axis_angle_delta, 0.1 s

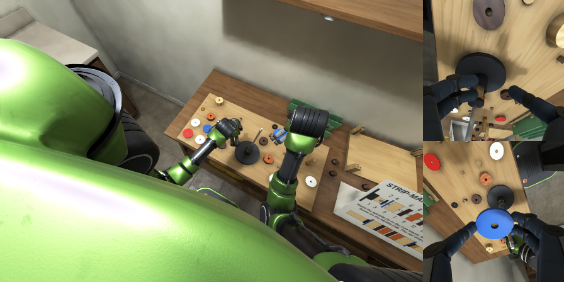R 471 -79 336, 6 13 -99, -93 36 -1, 52, tips 0 -34 145, 12 35 147, -12 36 147. L 476 82 114, 10 -32 -94, 96 29 0, 41, tips 0 30 130, 12 -29 131, -12 -29 131. Base. Camera 83 30 911, 35 20 -91, 50 -87 0

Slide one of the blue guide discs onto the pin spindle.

right position: -0.3 6.4 1.4; rotation: 0.29 0.30 0.91 1.0; gripper: 3.8; thumb: 0.0 0.9 -0.2; index: 0.0 -0.7 -0.1; middle: 0.0 -0.8 -0.1
left position: 4.6 5.0 0.6; rotation: 0.19 -0.03 0.98 3.6; gripper: 4.1; thumb: 0.0 0.0 0.0; index: 0.0 0.0 0.0; middle: 0.0 -0.1 0.0
base: 0.0 0.0 0.0
